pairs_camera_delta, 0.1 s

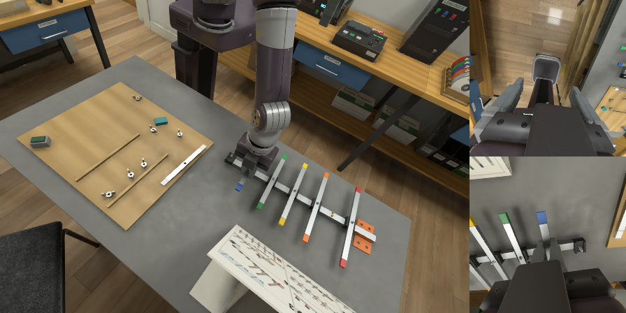R 39 42 631, -16 56 81, -87 -47 16, 13. L 300 -440 695, -16 56 81, -55 64 -54, 94. Base. Camera 593, 16 -56 -81

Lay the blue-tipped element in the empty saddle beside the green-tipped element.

R: position x=+0 y=+1 z=+3 grip=-13 | L: position x=+0 y=+0 z=+0 | base forward=+0 left=+0 turn_left=+0.0
